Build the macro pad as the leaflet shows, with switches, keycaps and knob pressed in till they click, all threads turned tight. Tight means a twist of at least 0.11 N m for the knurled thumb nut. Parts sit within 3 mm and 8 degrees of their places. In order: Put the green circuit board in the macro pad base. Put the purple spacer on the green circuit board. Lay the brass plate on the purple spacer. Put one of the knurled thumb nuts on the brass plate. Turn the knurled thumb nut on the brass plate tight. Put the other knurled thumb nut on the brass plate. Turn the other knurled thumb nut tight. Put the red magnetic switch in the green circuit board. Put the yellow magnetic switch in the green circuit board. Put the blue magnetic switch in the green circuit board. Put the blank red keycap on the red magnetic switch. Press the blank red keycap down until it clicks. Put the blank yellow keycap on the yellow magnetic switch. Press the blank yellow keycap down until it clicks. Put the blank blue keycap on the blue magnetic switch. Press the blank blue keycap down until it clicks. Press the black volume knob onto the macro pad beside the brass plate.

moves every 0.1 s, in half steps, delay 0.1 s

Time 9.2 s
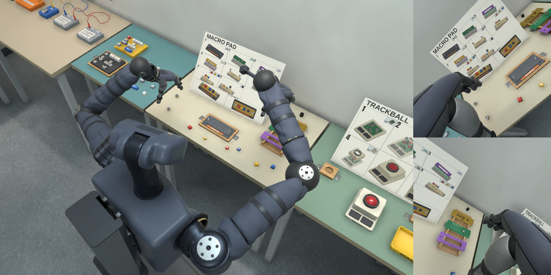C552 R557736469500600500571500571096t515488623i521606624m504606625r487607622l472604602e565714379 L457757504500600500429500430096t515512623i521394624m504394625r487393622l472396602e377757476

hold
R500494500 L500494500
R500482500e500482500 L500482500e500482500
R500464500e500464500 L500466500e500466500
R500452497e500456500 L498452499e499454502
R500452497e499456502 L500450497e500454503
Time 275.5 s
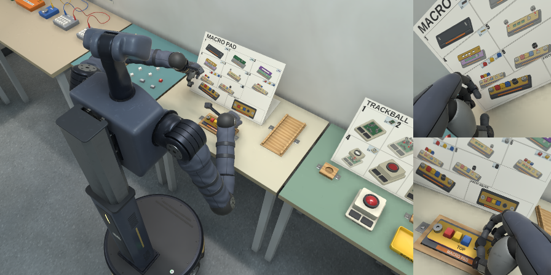C552 R515803501474594521561500579006t518532606i519561608m507545563r490543556l478542551e510790397 L480785553500600500454500411018t517476607i517431608m507457574r490459566l479461559e390743553

R500502500
R500504500
R500506500
R500508500
R500508500
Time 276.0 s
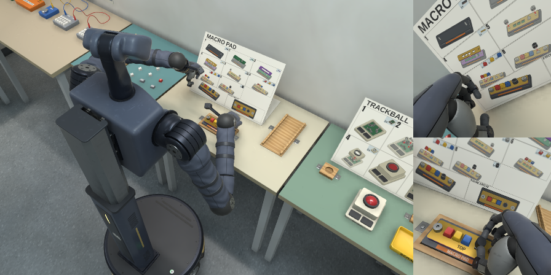C552 R515804501474594521561499579006t518532606i519561608m507545563r490543556l478542551e510790397 L480785553500600500454500411018t517476607i517431608m507457574r490459566l479461559e390743553

R498506499
hold
hold
R500504500t502509496i501489494
R500508500
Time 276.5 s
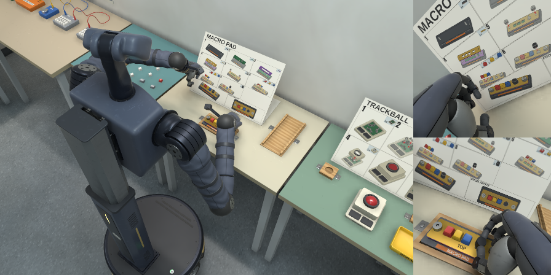C552 R515805501474594521561500579006t518532606i519561608m507545563r490543556l478542551e509790396 L480785553500600500454500411018t517476607i517431608m507457574r490459566l479461559e390743553

R500508500
R498508499
R498508499
R498510499
R500514500
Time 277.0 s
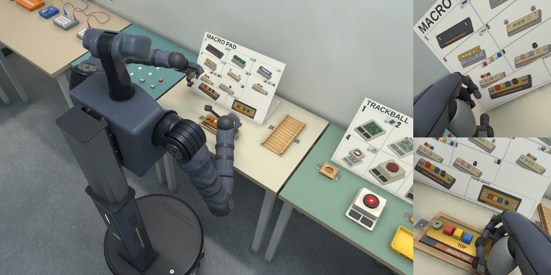C552 R515807501474594521561499579006t519532606i519561608m507545563r490543556l478542551e509790396 L480785553500600500454500411018t517476607i517431608m507457574r490459566l479461559e390743553

R500516500
R498520499
R498520499
hold
hold
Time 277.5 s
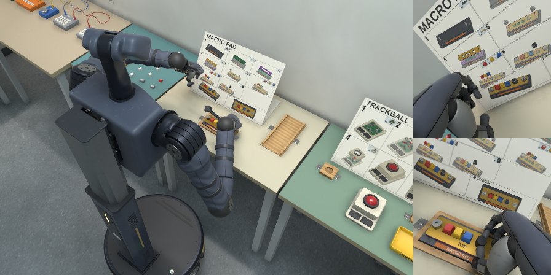C552 R515808501474594522561498579006t519532606i519561607m507545563r490543556l478542551e508790395 L480785553500600500454500411018t517476607i517431608m507457574r490459566l479461559e390743553

hold
R498510499t500505498i500494498
R498506499t499500500i500499500
R498502499t500498500i500501500
R498494499t500496501i500503500
R500472500t500495501i500504500
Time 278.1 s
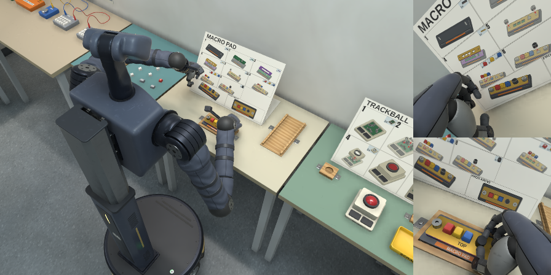C552 R515808501474594521561500579008t519531606i518562607m507545563r490543556l478542551e508790395 L480785553500600500454500411018t517476607i517431608m507457574r490459566l479461559e390743553

R504452498498498499500t499493500i499508500m500499503r500499502l500499501
R515448489496494495500t498488502i498516501m500499506r500496504l501497503
R529454477494492491500t498490502r500499505l500499504
R549464464491486486500t498491501i498508501m500500506r500499503l501498504
R566472451487482481500m500500505r500501505l501499506
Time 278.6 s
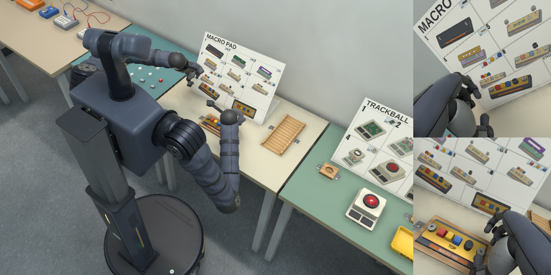C552 R520797497478596516557499582029t517517608i516578608m507544568r490541560l478540554e515787398 L480785553500600500454500411018t517476607i517431608m507457574r490459566l479461559e390743553

R577474442485478477500t499498500m500499505
R582474436485478474500l500500503
R583472434488480476500r500500502
R582474436492484484500
R574478443496492492500r500499501
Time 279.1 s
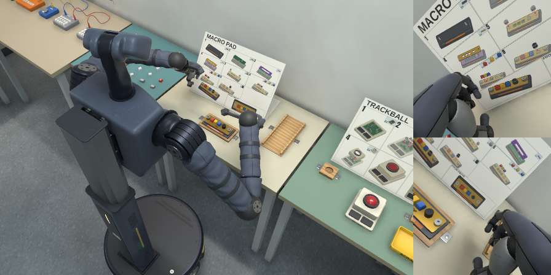C552 R542789480498600502541499591032t516514608i516579609m507543574r490541565l478539559e531773385 L480785553500600500454500411018t517476607i517431608m507457574r490459566l479461559e390743553

R563482452r500499501
R550486462
R539488471
R521494485
R506498495
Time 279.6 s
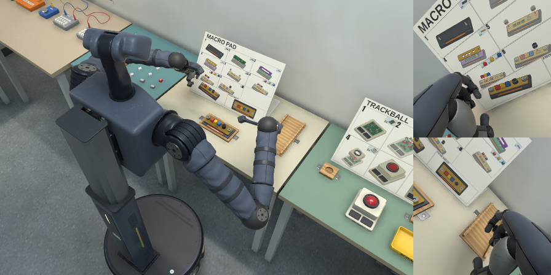C552 R556785469500600501539500592032t516514608i516579609m507543574r490540566l478539559e535762372 L480785553500600500454500411018t517476607i517431608m507457574r490459566l479461559e390743553

hold
hold
hold
hold
hold
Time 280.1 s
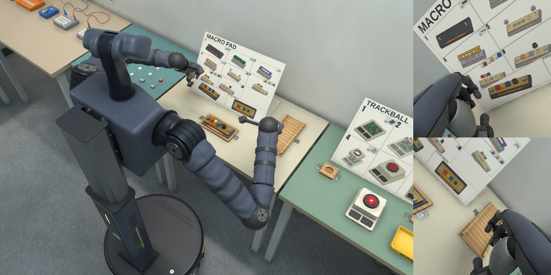C552 R557785469500600500539500592032t516514608i516579609m507543574r490540566l478539559e535762371 L480785553500600500454500411018t517476607i517431608m507457574r490459566l479461559e390743553

hold
hold
hold
hold
hold
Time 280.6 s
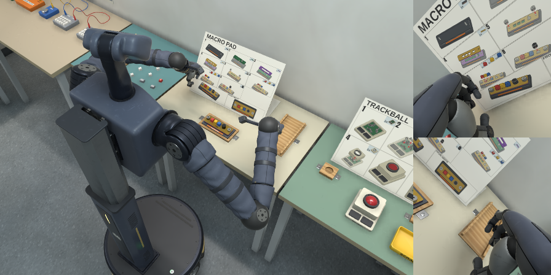C552 R557785469500600500539500592032t516514608i516579609m507543574r490540566l478539559e535762371 L480785553500600500454500411018t517476607i517431608m507457574r490459566l479461559e390743553

done
